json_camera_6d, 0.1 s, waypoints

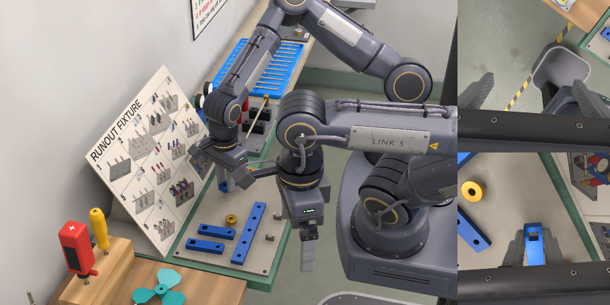R -6 79 1452, 4 81 59, -71 -39 58, 23. L 110 135 929, 4 80 59, -15 -58 80, 110. Base. Camera 1775, -4 -80 -59
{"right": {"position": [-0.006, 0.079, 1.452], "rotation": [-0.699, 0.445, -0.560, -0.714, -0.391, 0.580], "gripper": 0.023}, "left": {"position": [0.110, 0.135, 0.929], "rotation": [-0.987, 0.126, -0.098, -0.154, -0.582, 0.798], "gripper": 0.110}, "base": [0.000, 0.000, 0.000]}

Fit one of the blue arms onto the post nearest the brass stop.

{"right": {"position": [-0.002, 0.014, 1.464], "rotation": [-0.789, 0.394, -0.471, -0.612, -0.447, 0.652], "gripper": 0.000}, "left": {"position": [0.110, 0.135, 0.929], "rotation": [-0.989, 0.123, -0.088, -0.144, -0.586, 0.797], "gripper": 0.110}, "base": [0.000, 0.000, 0.000]}
